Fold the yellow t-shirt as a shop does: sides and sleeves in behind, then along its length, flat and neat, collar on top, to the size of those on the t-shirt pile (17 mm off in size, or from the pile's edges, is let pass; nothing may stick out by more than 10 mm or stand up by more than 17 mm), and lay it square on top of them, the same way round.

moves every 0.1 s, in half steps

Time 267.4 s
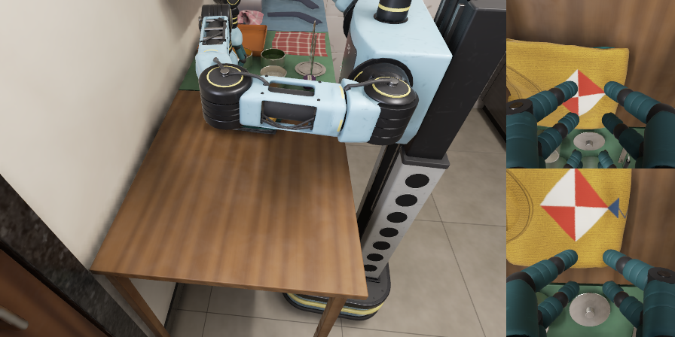C547 R480631483498599489400499506023t519480631i519520631m481520631r481480631e544561530 L479631453501598517400500507024t518521631i519480631m481480631r481520631e488582368

R504498498
hold
hold
hold
R512500498t500494500i500506500m500505500r500494500 L512500496t500506500i500494500m500494500r500506500
R522500496t500490500i500510500m500510500r500490500 L522500496t500510500i500490500m500490500r500510500
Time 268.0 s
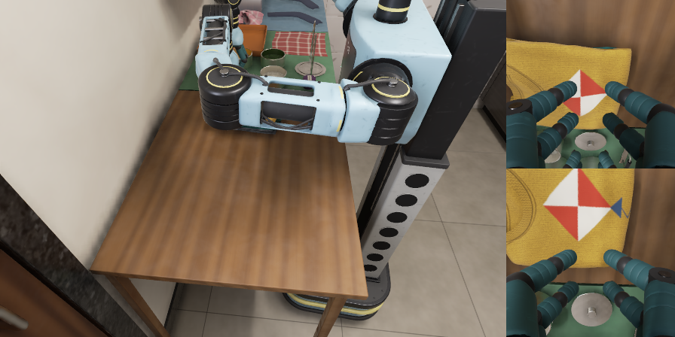C547 R482631483499599489400500506028t519478631i519522631m481522631r481478631e545561530 L480631453501599517400500507029t518523631i519478631m481478631r481522631e488582368

R532502496i500510500 L532502496t500509500
R538502496 L540502496
R544504496i500503500 L544504496
R546504496 L546504494
R546504496e524518518 L546504494
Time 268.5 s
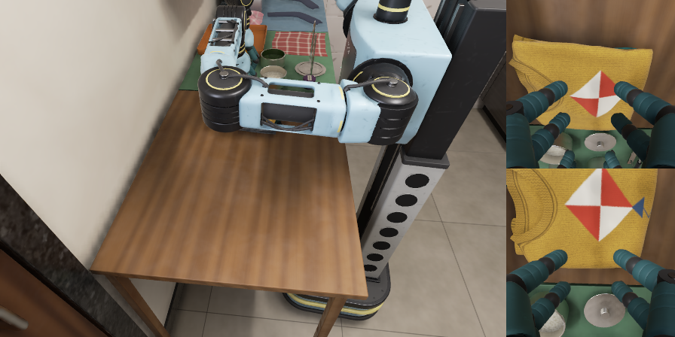C547 R490632483499599489400499506043t519470631i519530631m481530631r481470631e550563533 L488632453501598517400500507044t518530631i519470631m481470631r481530631e488583367

R544502496 L544504494
R540502494 L540504496
R532502496 L532502496e500496498
R520502496 L520500496e500496498
R510500498 Le500496498
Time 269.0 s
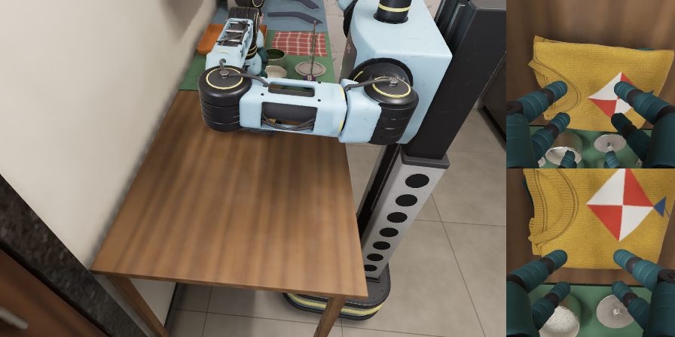C547 R497633482499599489400499506043t519470631i519530631m481530631r481470631e555565537 L495632452501598517400500507044t518530631i519470631m481470631r481530631e488582366

L504500498
hold
hold
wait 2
R498502494502500500500t500505500i500495500m500495500r500505500 L500496486t500512500i500488500m500488500r500512500
R496508490504500500500 L498494472t500523500i500476500m500476500r500524500
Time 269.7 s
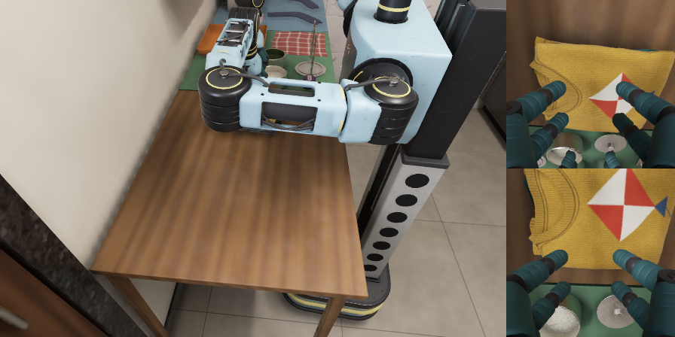C547 R497633482499599490400500506040t519472631i519528631m481529631r481472631e555565537 L495632451501599517400500507054t518536632i519466631m481466631r481534631e488582366

R492512488t500505500i500495500r500505500 L496492458t500533500i500466500m500466500r500534500
R490516486504500500500t500501500i500499500m500499500r500501500 L494492450t500524500m500472500
R488518484506500500500t500507498i500490497m500490497r500511497 L494490444498500500500t500515499i500483499r500517499
R486518482506500500500t500502500i500498500m500497500r500502500 L492490440
R484520482506500500500t500507499i500490498m500491498r500510498 L492488434
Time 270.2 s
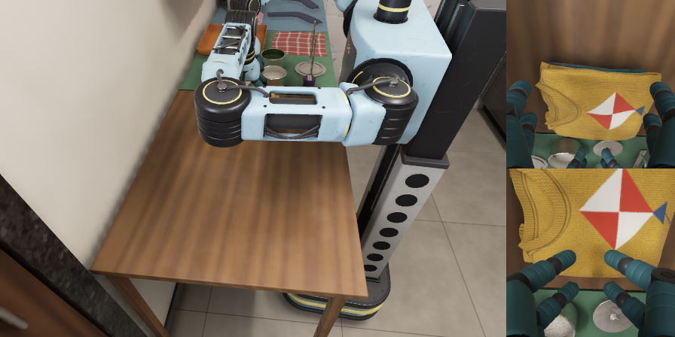C547 R494637479500600494400500506026t519478631i519521630m481521630r481479630e550564534 L493630440501599517400500507112t518566631i519434631m481434631r481565631e487582356

R484520482506500500500t500498501i500502501m500502501r500497501 L490488430498500500500
R484520482506500500500 L490488428e510494434
R486520482506500502500 L490488426496500500500e514490434
R488520484506500502500e470496478 L492488426
R488518486 L492488428
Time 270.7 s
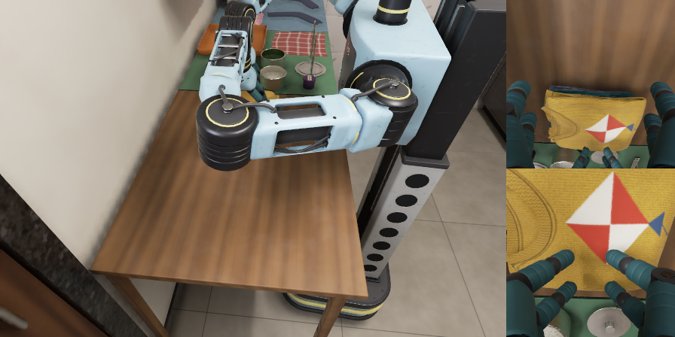C547 R490642476500600498400500506029t519477631i519522631m481523631r481477631e543564529 L491628425501599516400500506112t518566631i519434631m481434631r481566631e490581341

R488514488504500500500 L492486432
R492514488504500500500 L492488434496500498500
R496518492 L492490440
R500524496 L494490446
R502528500 L494492454
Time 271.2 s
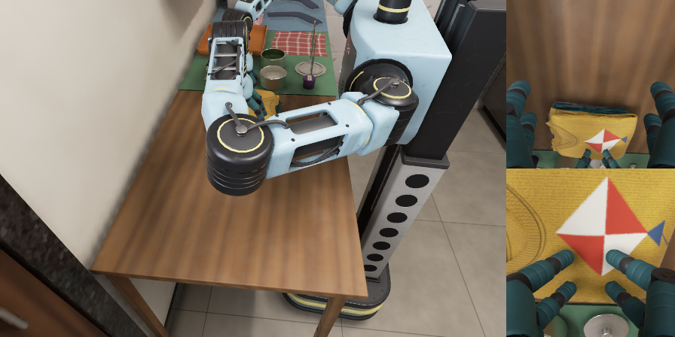C547 R489646474500600500400500506029t519477631i519522631m481523631r481477631e538564526 L489625411501599515400500506112t518566631i519434631m481434631r481566631e495580328

R502530500 L496492462
R502520500 L498496474
R502510500
hold
hold
hold
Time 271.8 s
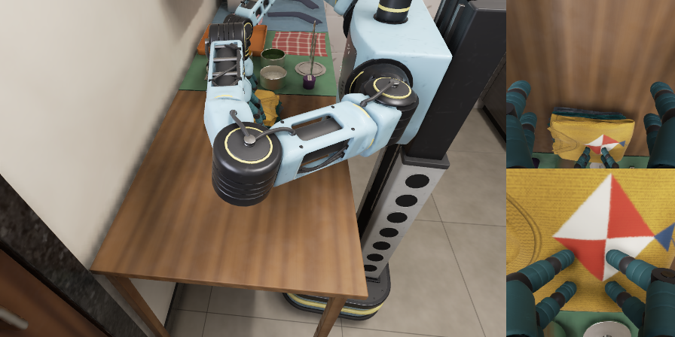C547 R489649474500600500400500506029t519477631i519522631m481523631r481477631e537566526 L488625407502599514400501507112t518566631i519434631m481434631r481566631e497581324

hold
hold
L502500502
R500500502
hold
hold
R502498500
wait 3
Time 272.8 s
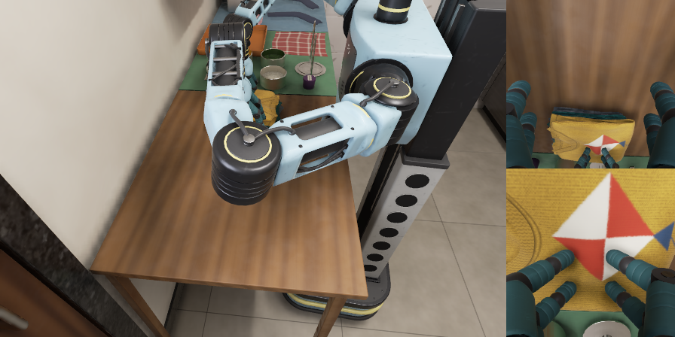C547 R488649475500600500400500506029t519477631i519522631m481523631r481477631e537566526 L488625407502599514400501507112t518566631i519434631m481434631r481566631e497581324

R502502500
hold
R502504500
hold
R502504500
